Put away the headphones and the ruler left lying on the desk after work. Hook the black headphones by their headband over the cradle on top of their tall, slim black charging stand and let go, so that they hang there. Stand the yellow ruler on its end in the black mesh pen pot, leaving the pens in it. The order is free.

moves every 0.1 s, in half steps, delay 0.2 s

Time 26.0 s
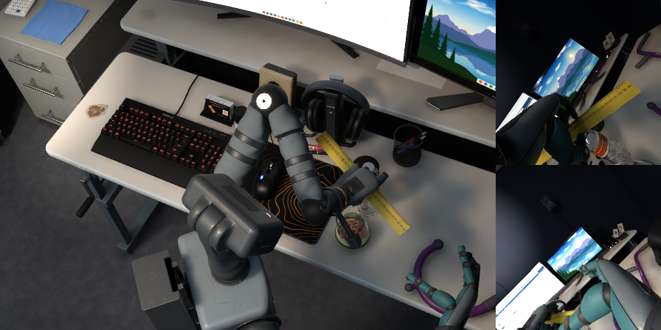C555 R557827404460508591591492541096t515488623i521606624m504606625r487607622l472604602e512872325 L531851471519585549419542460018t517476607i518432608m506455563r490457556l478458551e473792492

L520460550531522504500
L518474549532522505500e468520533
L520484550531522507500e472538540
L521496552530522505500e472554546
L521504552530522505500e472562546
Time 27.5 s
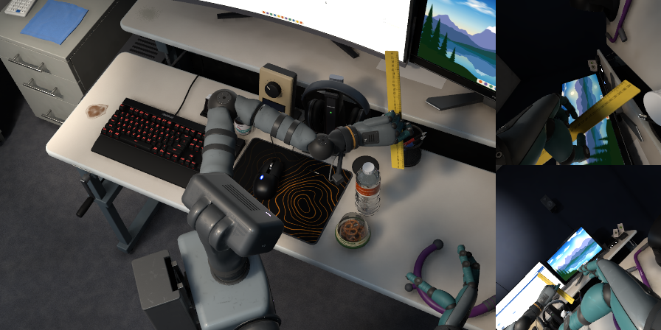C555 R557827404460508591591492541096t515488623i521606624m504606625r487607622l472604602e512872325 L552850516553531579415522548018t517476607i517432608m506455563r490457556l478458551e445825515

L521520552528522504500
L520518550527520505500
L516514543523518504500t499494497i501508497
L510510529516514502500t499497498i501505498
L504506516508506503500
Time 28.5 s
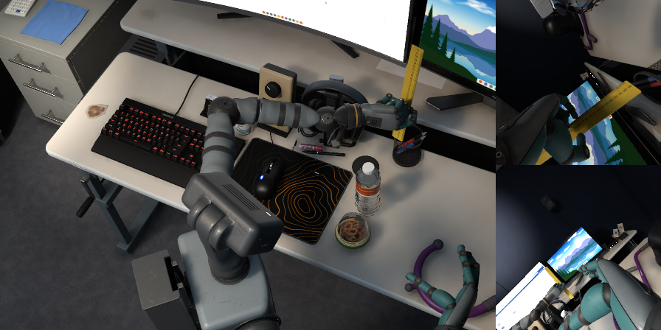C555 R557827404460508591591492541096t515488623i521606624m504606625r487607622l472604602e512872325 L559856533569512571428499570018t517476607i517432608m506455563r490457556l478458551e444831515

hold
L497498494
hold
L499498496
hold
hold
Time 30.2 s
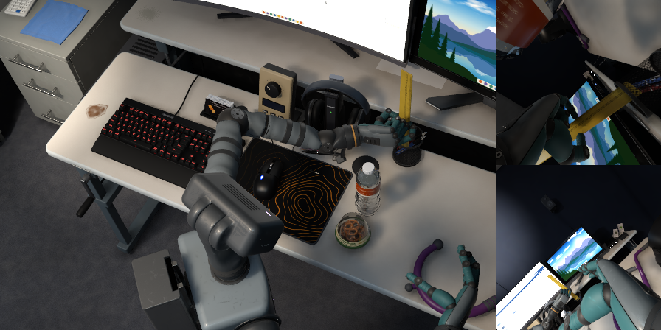C555 R557827404460508591591492541096t515488623i521606624m504606625r487607622l472604602e512872325 L560873532571493570430500571018t517476607i517432608m506455563r490457556l478458551e450843514

L496548496
L497532497
L499522499
L499516499
L497514497
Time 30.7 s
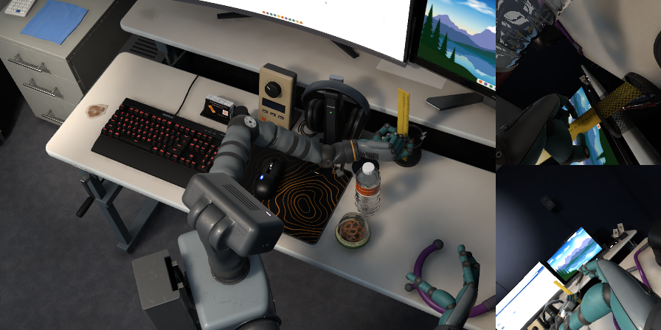C555 R557827404460508591591492541096t515488623i521606624m504606625r487607622l472604602e512872325 L559886531571491570430499571018t517476607i517432608m506455563r490457556l478458551e455848512

hold
hold
L499500499
hold
Lt500498498i501505498
Lt500499499i500502499
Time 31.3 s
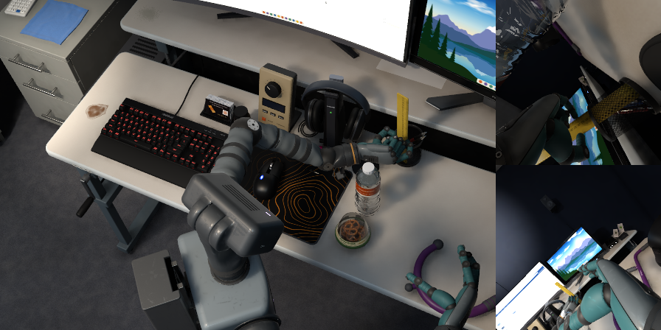C555 R557827404460508591591492541096t515488623i521606624m504606625r487607622l472604602e512872325 L559888531571491570430499571018t516476607i517432609m506455563r490457556l478458551e455848512

Lt500501500i500499500
Lt500502500i500499500
Lt500503500i500498500
L499498499t500504500i500495500m500500502r500501501l500501501
Lt499506500i499493499m500501505r500500503l500501504
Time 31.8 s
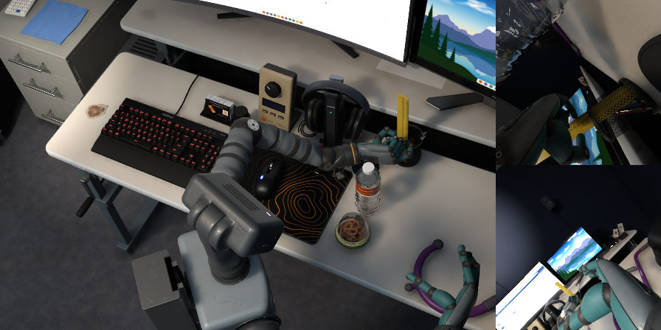C555 R557827404460508591591492541096t515488623i521606624m504606625r487607622l472604602e512872325 L559888531571492570430499571020t516478607i517430609m506455563r490457556l478458551e455849512

Lt499504500m500502507r500501503l500501503
Lt500502500m500501507r500502507l501501505
Lm500500506r500501504
L497496497r500500504l500500503
L490490490r500500502l500500502
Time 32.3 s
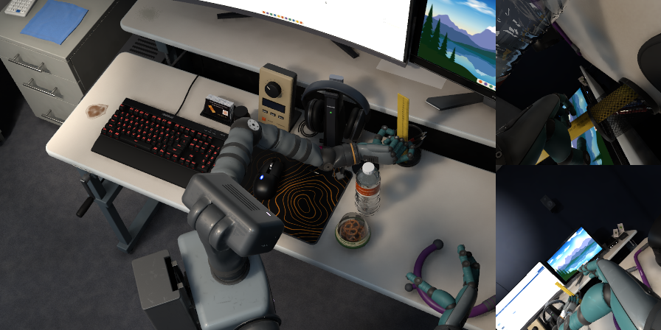C555 R557827404460508591591492541096t515488623i521606624m504606625r487607622l472604602e512872325 L559888531571491570430499571028t516483607i516424608m506457572r490460562l478460556e455849512

L481482482m500500501r500500502
L470470479r500500502
L462458480r500500502l501500501
L458444490
L453432500
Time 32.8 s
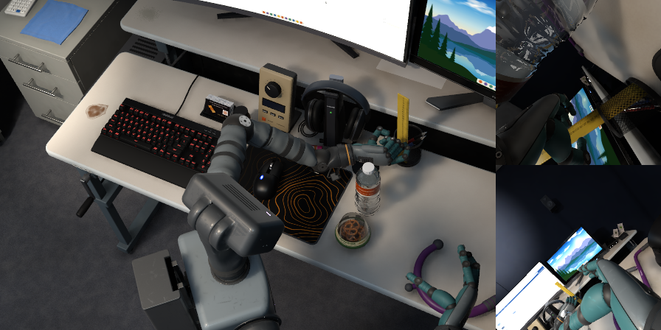C555 R557827404460508591591492541096t515488623i521606624m504606625r487607622l472604602e512872325 L553882527571491570429499571028t516483607i516423608m506457574r490459565l478460558e448845514

L452428504l500501501
L456434506
L466450505
L477468502
L490482501
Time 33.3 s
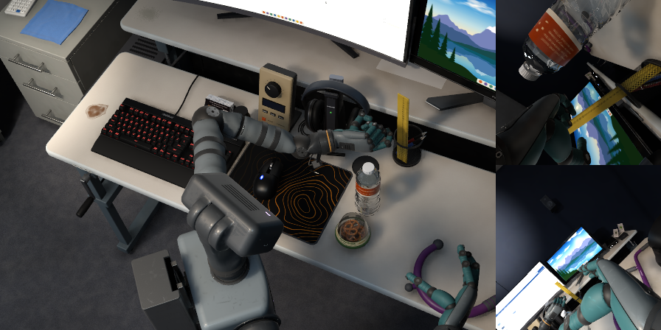C555 R557827404460508591591492541096t515488623i521606624m504606625r487607622l472604602e512872325 L541865529571492570429499571028t516483607i516423608m506457574r490459566l479461560e431837514

hold
hold
hold
hold
hold
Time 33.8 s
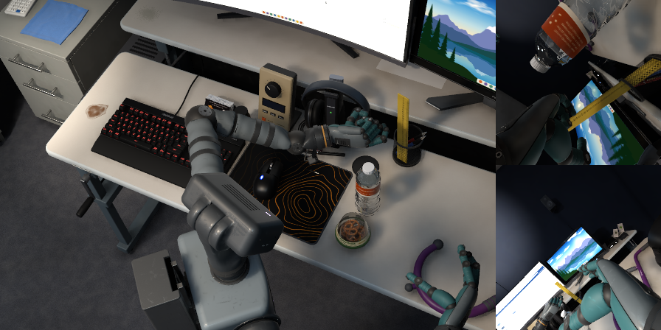C555 R557827404460508591591492541096t515488623i521606624m504606625r487607622l472604602e512872326 L540863529571491570430499571028t516483607i516423608m506457574r490459566l479461560e429836514

hold
L499500499
hold
hold
hold
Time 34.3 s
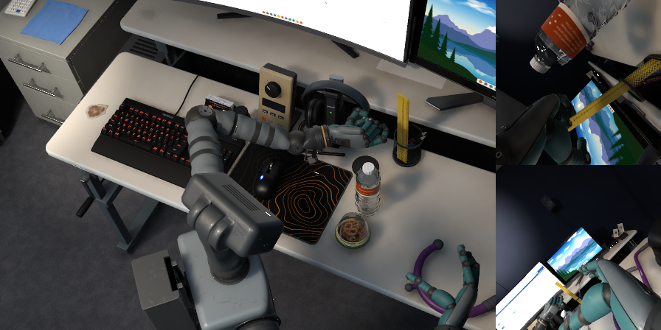C555 R557827404460508591591492541096t515488623i521606624m504606625r487607622l472604602e512872325 L540864529571491570430499571028t516483607i516423608m506457574r490459566l479461560e429836514

done
